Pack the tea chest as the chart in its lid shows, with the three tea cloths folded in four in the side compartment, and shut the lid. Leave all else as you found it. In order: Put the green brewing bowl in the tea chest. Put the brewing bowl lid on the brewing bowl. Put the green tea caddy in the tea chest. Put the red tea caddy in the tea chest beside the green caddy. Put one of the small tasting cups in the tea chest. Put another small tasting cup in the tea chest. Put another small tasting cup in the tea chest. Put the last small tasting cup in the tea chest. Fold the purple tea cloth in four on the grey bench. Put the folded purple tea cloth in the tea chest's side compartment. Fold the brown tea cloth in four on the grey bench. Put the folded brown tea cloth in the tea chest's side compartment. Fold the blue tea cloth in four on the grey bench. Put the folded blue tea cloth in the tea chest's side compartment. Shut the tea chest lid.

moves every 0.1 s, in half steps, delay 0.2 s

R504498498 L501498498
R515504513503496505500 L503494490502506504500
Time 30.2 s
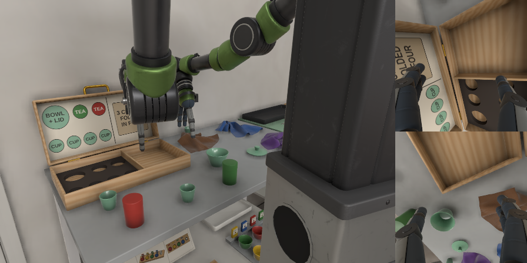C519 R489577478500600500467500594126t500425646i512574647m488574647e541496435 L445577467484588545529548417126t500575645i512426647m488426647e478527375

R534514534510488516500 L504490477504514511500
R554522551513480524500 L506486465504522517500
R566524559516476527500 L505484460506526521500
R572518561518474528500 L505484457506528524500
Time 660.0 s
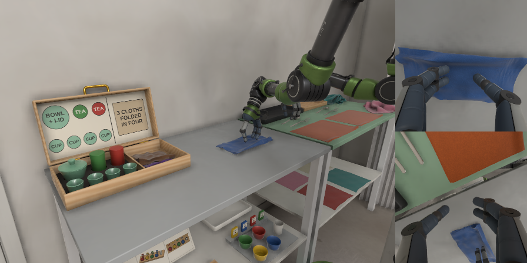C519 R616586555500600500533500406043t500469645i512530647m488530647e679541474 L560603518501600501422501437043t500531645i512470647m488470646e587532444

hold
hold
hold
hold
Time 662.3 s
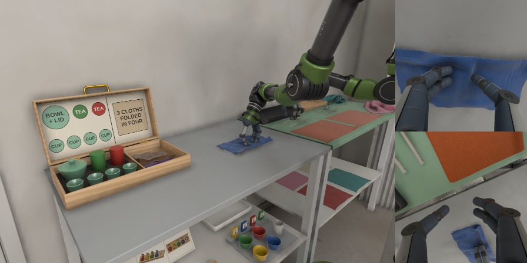C519 R616586555500600500533500406043t500469645i512530647m488530647e679541475 L559607518500600501422501437032t500527645i512477646m488478646e587531446

Li500505500
Lt500496500i500505500m500505500
Li500505500m500505500
Lt500497501i500505500
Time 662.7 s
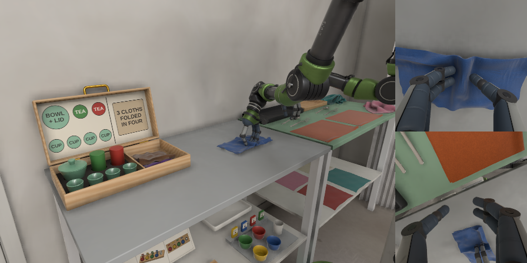C519 R616586555500600500533500406043t500469645i512530647m488530647e679541475 L559607518501600501422501437025t500524645i512482646m488482646e587531445

L501506496t500497501i500505500m500505500
Lt500496500i500504500m500505500
L502506497t500496500i500505500m500505500
L502504497t500495500i500505500m500505500
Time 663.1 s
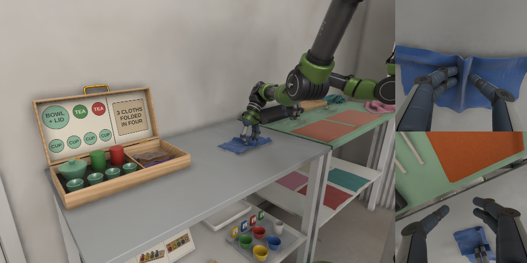C519 R616586555500600500533500406043t500469645i512530647m488530647e679541475 L559607518500600501422501437017t500521645i512487646m488486647e587531445

Lm500505500
Lt500496500i500505500m500505500
L501506496t500496500i500505500m500505500
Lt500496500i500505500m500506500
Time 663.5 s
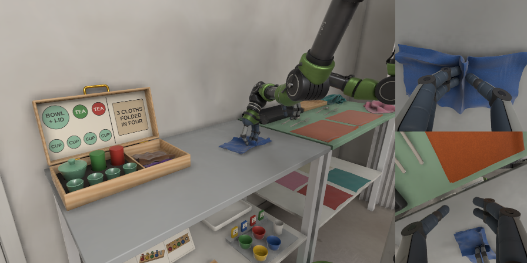C519 R616586555500600500533500406043t500469645i512530647m488530647e679541475 L560607518501600501422501437007t500516645i512492647m488492647e587531445

Lt500496500i500505500m500506500
L501506496t500501500i500505500m500506500
L501506496t500491497i500507497m500508497
L501506496t500482492i500514493m500514493
